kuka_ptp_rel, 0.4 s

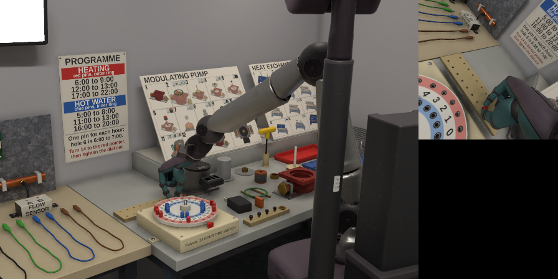R joints -49 16 -12 109 14 20 -14, 435 323 31, 0 -1 -100, 76 65 -1, 0, tips 15 36 124, 17 56 125, 6 44 70, -10 41 61, -21 40 55. Torso joints 533. Base. Camera -823 703 585, 89 -35 -28, -36 -93 1

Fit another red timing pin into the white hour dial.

PTP_REL {A1 2.94, A2 -7.06, A3 2.44, A4 -1.33, A5 1.36, A6 8.72, A7 -6.72}
SET_index({index_x -0.1, index_y -1.1, index_z 0.4})
SET_middle({middle_x 0.1, middle_y 0.1, middle_z -3.2})
SET_ring({ring_x 0.1, ring_y 0.0, ring_z -2.3})
SET_little({little_x -0.4, little_y 0.0, little_z -2.2})
